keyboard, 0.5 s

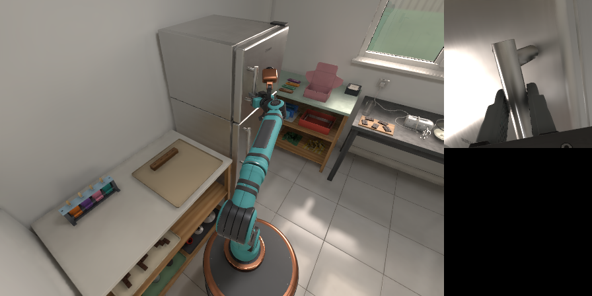R 167 557 1051, -39 10 92, -92 0 -39, 22. Base. Camera 1835, 0 67 74, 100 0 0

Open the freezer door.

> d78 r1 s29 q3 x5 B 0 0 -0.1
